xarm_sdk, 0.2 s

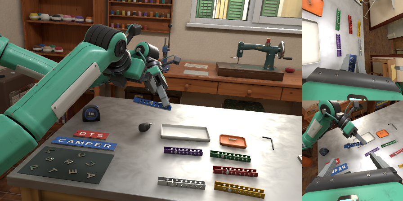R 682 -36 252, 30 71 -64, 91 -42 -4, 110. L 790 55 162, 34 -64 -69, -31 -77 56, 20. Camera 700 -801 469, 4 94 -33, 100 -3 5
right.set_servo_cartesian([682.4, -36.2, 252.1, -176.1, -50.1, 62.3])
right.set_gripper_position(849)
left.set_servo_cartesian([790.2, 54.7, 161.7, 141.2, -27.6, -1.7])
left.set_gripper_position(154)

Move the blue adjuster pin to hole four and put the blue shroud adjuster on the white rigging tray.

right.set_servo_cartesian([678.4, -44.9, 260.1, -175.9, -50.0, 62.3])
right.set_gripper_position(848)
left.set_servo_cartesian([825.7, 79.8, 146.2, 150.7, -30.8, -5.4])
left.set_gripper_position(0)
